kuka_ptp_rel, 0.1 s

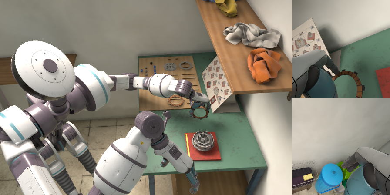R joints 108 14 -58 105 52 -114 70, 687 100 458, 0 0 -100, 100 0 0, 119, tips 21 -14 152, 30 130 154, 6 130 155. L joints -5 47 42 122 26 -93 56, 423 704 121, 0 1 -100, -44 -90 0, 69, tips 22 3 153, 22 -118 155, 8 -56 79. Torso joints 474. Base. Camera 959 -336 1351, -50 52 -69, 75 66 -4

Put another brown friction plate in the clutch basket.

L: PTP_REL {A1 0.30, A2 0.74, A3 -0.69, A4 0.38, A5 1.70, A6 1.28, A7 -2.14}
L: GRIP(54.2)
